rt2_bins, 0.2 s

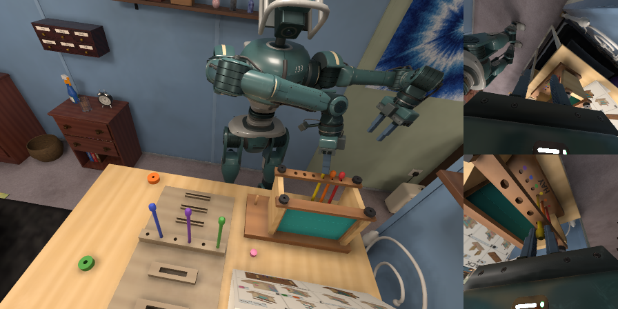R 443 103 236, 34 14 -93, -79 57 -21, 17. L 334 324 294, 2 -20 -98, 99 11 -1, 39. Base. Camera 869 -304 719, -71 15 -69, 12 99 9

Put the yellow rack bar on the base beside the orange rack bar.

0 129 128 123 128 128 128 255 128 128 128 128 128 128 164 128 128 128
